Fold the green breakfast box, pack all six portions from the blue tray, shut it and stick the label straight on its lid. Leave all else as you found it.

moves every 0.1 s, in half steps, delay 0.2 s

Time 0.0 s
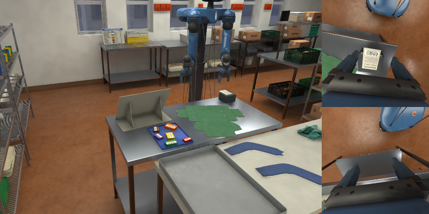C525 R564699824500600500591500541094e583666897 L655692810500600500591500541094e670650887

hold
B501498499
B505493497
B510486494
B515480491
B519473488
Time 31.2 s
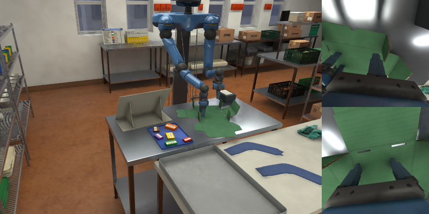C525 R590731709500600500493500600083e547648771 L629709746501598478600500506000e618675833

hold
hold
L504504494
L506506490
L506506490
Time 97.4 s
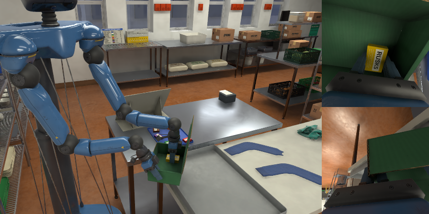C525 R503713490554584491518500598014e392664491 L520718536500600500518500598049e447658568

hold
hold
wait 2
L500500500500500500515
L500500500500500500510
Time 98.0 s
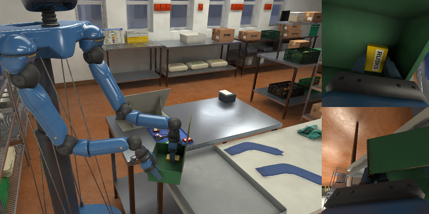C525 R503712490556582491517499599014e390665491 L520718536500600500518500598049e447658568

hold
hold
hold
hold
L498478501
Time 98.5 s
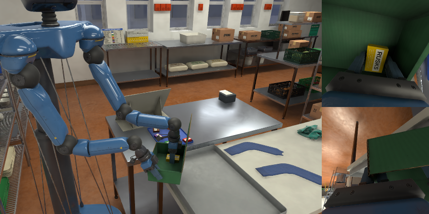C525 R503712490556582491517499599014e390665491 L520718536500600500518500598059e447658568

L496442500
L496414500498498501500
L498402501497498499500
L498414523497502495500
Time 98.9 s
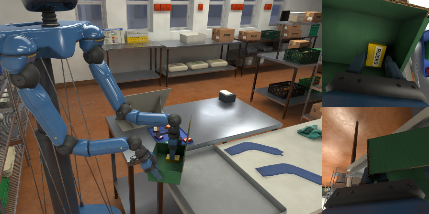C525 R503712490556582491517499599014e390665491 L520710536500600500518500598059e447658568

L497442564497504490500
L494472599497506490500
L494490617497506490500
L495498623499508494500
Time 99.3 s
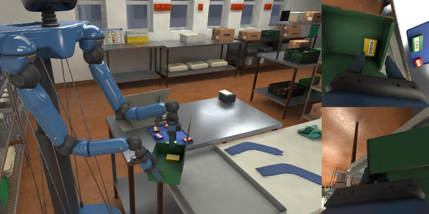C525 R503712490556582491517499599014e390665491 L519694545505600497520502598059e445660571

L494500626501508497500
L495504623502508499500
L497506623502508499500
L499512622504510503500
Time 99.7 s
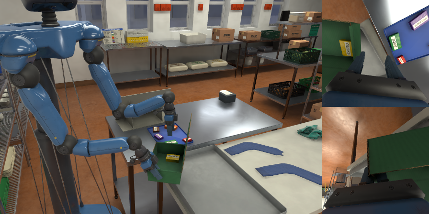C525 R503712490556582491517499599014e390665491 L518694572509599495525502597059e439664581

L501520623506512508500
L506526623508512512500
L509530621508514512500
L509530621504514509500
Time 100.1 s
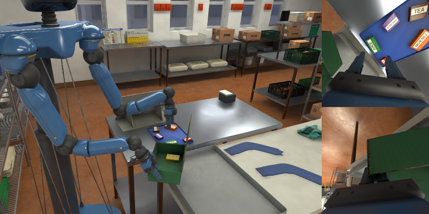C525 R503712490556582491517499599014e390665490 L518697599505600497533501594059e439664589

L509530621503514505500
L509530621503514501500
L509530621502514499500
L506544605502512499500
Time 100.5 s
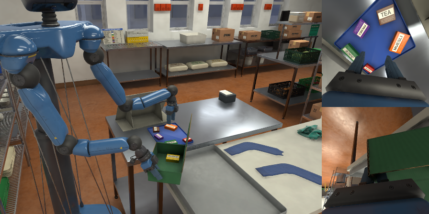C525 R503712490556582491517499599014e390665490 L520704625499600499543501590059e445660599

L504570579502510499500
L503566546
L503532519
hold
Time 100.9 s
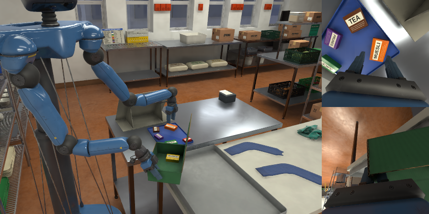C525 R503712490556582491517499599014e390665490 L521716646499600499551501586059e450655608

hold
hold
hold
L501508502500500500521
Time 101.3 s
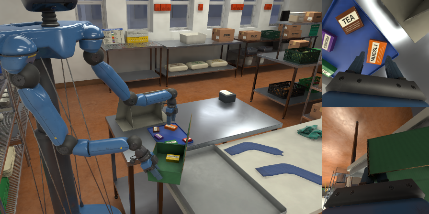C525 R503712490556582491517499599014e390665491 L521718647500600500551501586059e451655610

L503518501
L502526499
L502530499
L500538500
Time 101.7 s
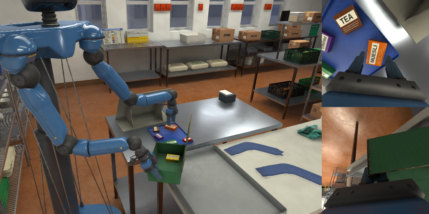C525 R503712490556582491517499599014e390665491 L521721647499600500551501586059e451654610

L499542498
L497528499
hold
hold
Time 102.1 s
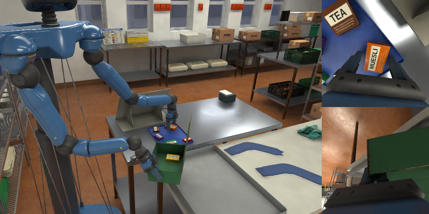C525 R503712490556582491517499599014e390665491 L521730646499600500551501586080e453653611

hold
hold
L500500500
L500500500502500499471
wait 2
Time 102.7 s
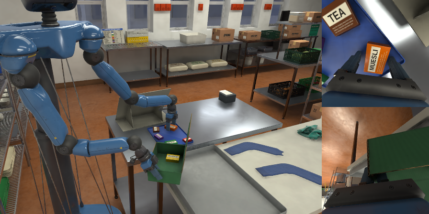C525 R503712490556582491517499599014e390665491 L521730647500600500551500586080e453653611

hold
hold
hold
hold
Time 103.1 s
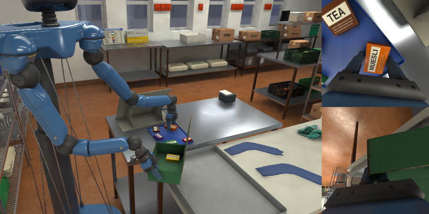C525 R503712490556582491517499599014e390665491 L522730647500600501551500586060e452653610

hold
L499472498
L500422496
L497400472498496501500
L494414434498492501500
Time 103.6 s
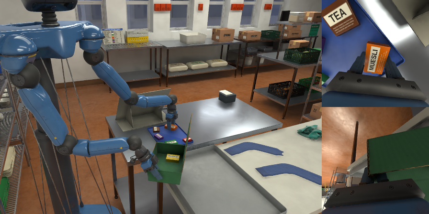C525 R503712490556582491517499599014e390665491 L522728647500600501551500586054e452654610

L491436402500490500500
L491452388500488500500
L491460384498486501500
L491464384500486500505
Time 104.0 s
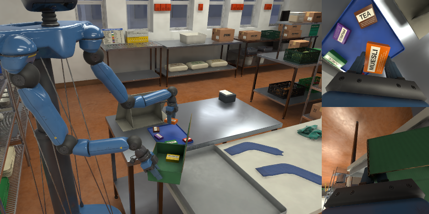C525 R503712490556582491517499599014e390665491 L521709634501600501546499589055e447659603

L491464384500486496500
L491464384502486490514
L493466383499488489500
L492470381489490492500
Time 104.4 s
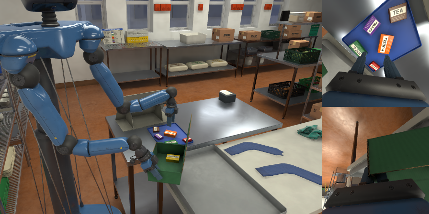C525 R503712490556582491517499599014e390665491 L519700608502600502537498593051e442662593

L492478378486490494500
L495488379492492497486
L497496378496494500500
L499500377498494501500
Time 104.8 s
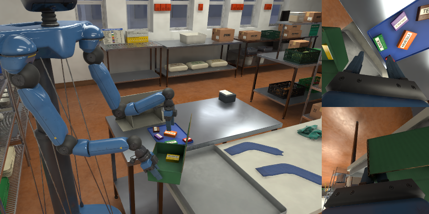C525 R503712490556582491517499599014e390665491 L517694582510600498528499596065e437664585

L499502377499494503500
L498502376498494505500
L498502376500496509500
L499500377504496512500
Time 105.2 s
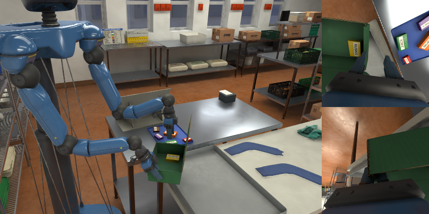C525 R503712490556582491517499599014e390665491 L517694556509600498523500597051e440663577

L498506385503494510500
L498518394501494506500
L498538420
L498562465498500501500
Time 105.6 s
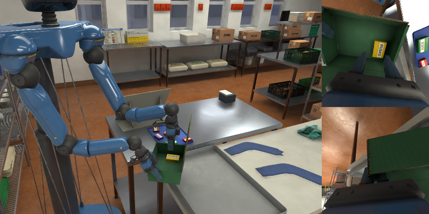C525 R503712490556582491517499599014e390665491 L517695529502600500519500598051e448657564

L499576494498500501500
L499578503
L500566504
L501548502
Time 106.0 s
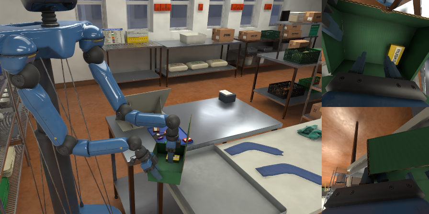C525 R503712490556582491517499599014e390665490 L517707518500600501518500598051e449655560

L500528500
hold
L498502501
hold
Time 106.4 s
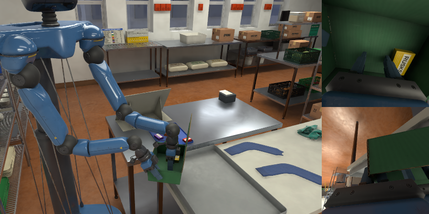C525 R503712490556582491517499599014e390665491 L517718519500600500518500598051e449655560

hold
L500460500
L500420500
L500400500
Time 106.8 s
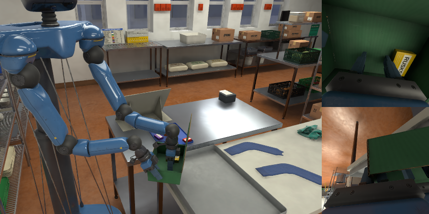C525 R503712490556582491517499599014e390665491 L517719519500600500518500598051e449655560

L499402507
L499424543499502498500
L501456582497504495500
L501482609498504492500
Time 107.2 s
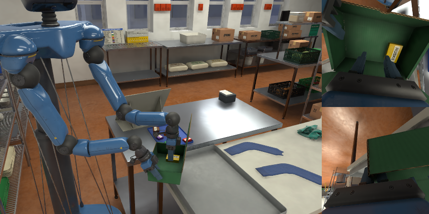C525 R503712490556582491517499599014e390665491 L517699519500600500518500598051e449655560

L501494623498506492500
L500500625498506492500
L499500623498506492500
L501500623500506496500
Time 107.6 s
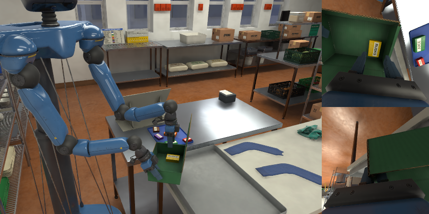C525 R503712490556582491517499599014e390665490 L517693541506600497521501598051e444660571

L501500623502506499500
L502502624502506499500
L504504623504506500500
L504510623511508504500
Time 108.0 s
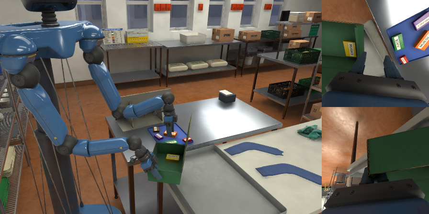C525 R503712490556582491517499599014e390665491 L517693568509599496526502597051e438664581

L506516623515510508500
L508520622510512511500
L508522622501514511500
L508524622497514508500
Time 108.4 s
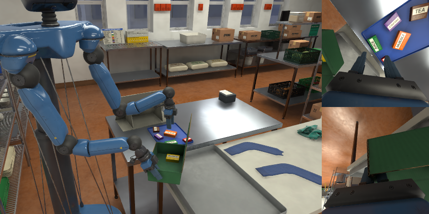C525 R503712490556582491517499599014e390665491 L518696595507600501532497595051e439664589

L508524622498514505500
L508524622501514502500
L508526619502514499500
L507540602502512499500
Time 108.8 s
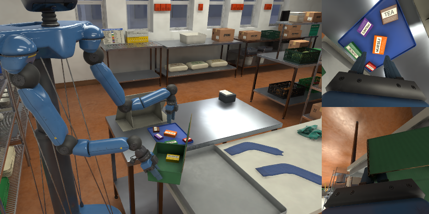C525 R503712490556582491517499599014e390665490 L520701622500600499542501591051e445660599

L506552582502510499500
L503536546
hold
L500500500
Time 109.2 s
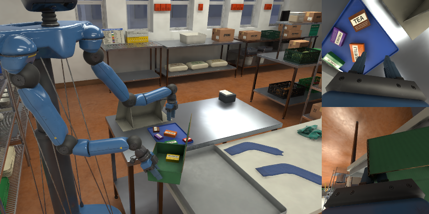C525 R503712490556582491517499599014e390665490 L521710645500600499550501586051e450655609

hold
hold
hold
L498514456500490500529
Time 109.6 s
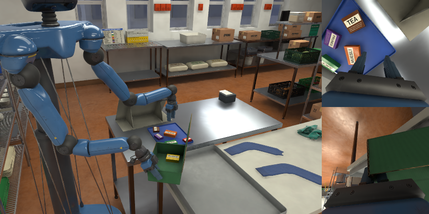C525 R503712490556582491517499599014e390665491 L521711647500600500551500586051e450655609

L495526411500482500500
L494530391501478502500
L494526400500478500500
L496518439
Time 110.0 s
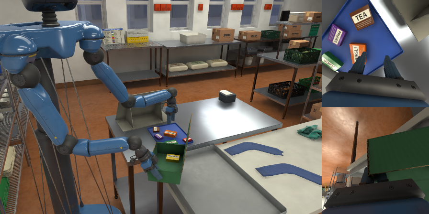C525 R503712491556582491517499599014e390665491 L521715637500600500545500589051e447658604

L498506483498496501500
hold
hold
hold
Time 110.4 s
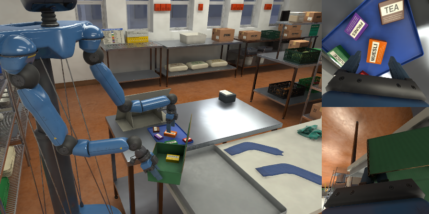C525 R503712490556582491517499599014e390665490 L520718623500600500535500594080e444661598

L499498498
hold
hold
hold
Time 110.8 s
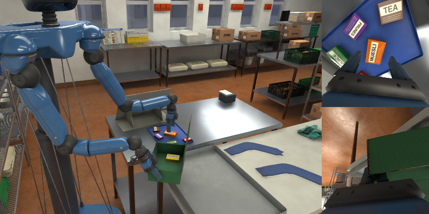C525 R503712491556582491517499599014e390665491 L520718624500600500535500594080e444661599

L500526500
L499550498
L498552496
L499542498
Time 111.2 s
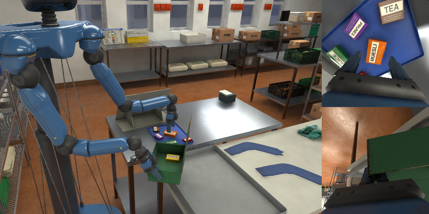C525 R503712490556582491517499599014e390665490 L520721623500600500535500594080e444661598

L500524500
hold
hold
hold
